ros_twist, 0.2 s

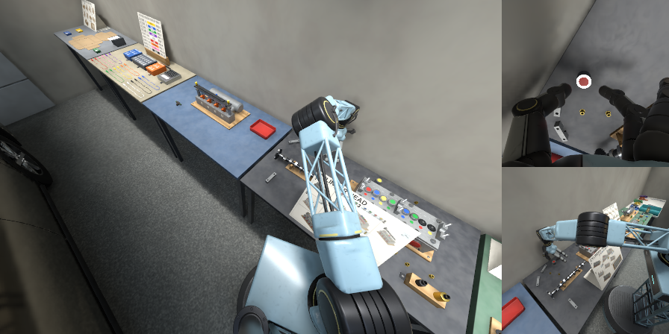R 897 32 75, 0 0 -100, -98 -22 0, 50, tips 0 -38 176, 30 125 157, 0 35 178, -30 124 157. Base. Camera 8 229 938, 54 20 -82, 35 -94 0

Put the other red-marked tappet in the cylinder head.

twist: {linear: {x: 0.013, y: 0.012, z: -0.086}, angular: {x: 0.00, y: 0.00, z: 0.00}}
gripper: {position: 0.050}
thumb: {thumb_x: 0.000, thumb_y: 0.000, thumb_z: 0.000}
index: {index_x: 0.000, index_y: 0.000, index_z: 0.000}
middle: {middle_x: 0.000, middle_y: 0.000, middle_z: 0.000}
ring: {ring_x: 0.000, ring_y: 0.000, ring_z: 0.000}
cmd_vel: {linear: {x: 0.000, y: 0.000}, angular: {z: 0.00}}
